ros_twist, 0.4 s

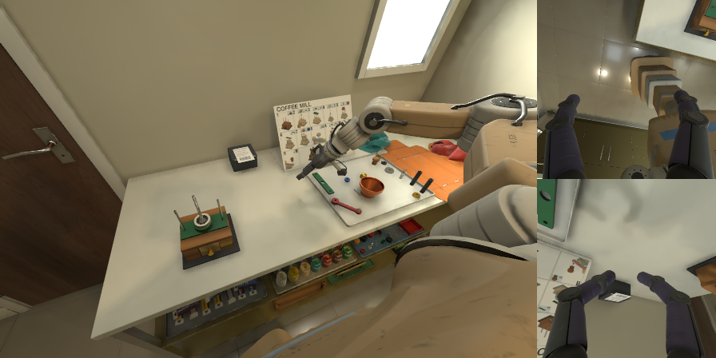R 449 -465 143, 51 17 -84, -32 95 0, 29, tips 0 -23 146, 0 23 146. L 317 297 438, 0 0 -100, 0 -100 0, 126, tips 0 75 146, 0 -74 147. Base. Head -36 42. Camera 87 -51 594, 60 -43 -67, -58 -81 0

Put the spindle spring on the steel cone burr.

right_twist: {linear: {x: 0.007, y: -0.261, z: -0.040}, angular: {x: 0.00, y: -0.11, z: -0.54}}
right_gripper: {position: 0.029}
right_thumb: {thumb_x: 0.000, thumb_y: 0.000, thumb_z: 0.000}
right_index: {index_x: 0.000, index_y: 0.000, index_z: 0.000}
left_twist: {linear: {x: 0.000, y: 0.000, z: 0.000}, angular: {x: 0.00, y: 0.00, z: 0.00}}
left_gripper: {position: 0.126}
left_thumb: {thumb_x: 0.000, thumb_y: 0.000, thumb_z: 0.000}
left_index: {index_x: 0.000, index_y: 0.000, index_z: 0.000}
cmd_vel: {linear: {x: 0.000, y: 0.000}, angular: {z: 0.000}}
head: {pan: 0.00, tilt: 0.00}
